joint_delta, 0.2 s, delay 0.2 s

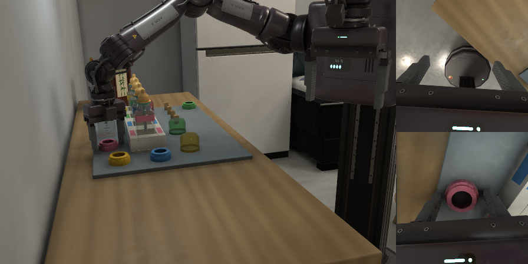R joints -56 140 4 64 -39 47 -141, 540 -546 29, 0 0 -100, -98 22 0, 73. L joints 140 17 -125 90 -75 47 154, 501 104 230, 0 0 -100, 0 -100 0, 110. Torso joints 572. Base. Camera 1180 332 384, -73 -61 -30, -63 77 -3

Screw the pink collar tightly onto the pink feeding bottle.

R500499501500501498501479 L500500500500500500500500 B500500500
